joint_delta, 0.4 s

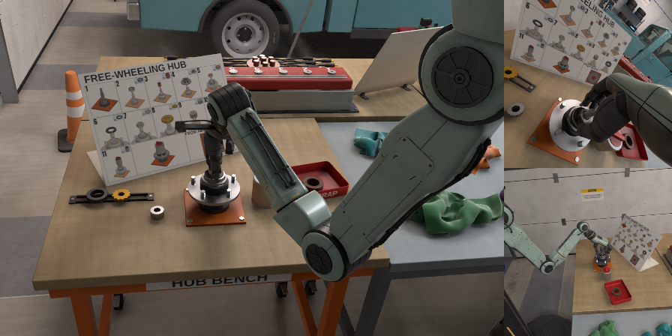R joints 0 14 110 -21 -93 29, 628 -61 129, -1 -1 -100, 80 -60 0, 40, tips 19 26 148, 31 85 150, 8 86 149, -13 48 74. Torso joints 691. Camera -103 557 774, 58 -59 -56, -68 -73 7

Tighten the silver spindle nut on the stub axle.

R587484519726557193499t501501500i500500500m500500500r500500506
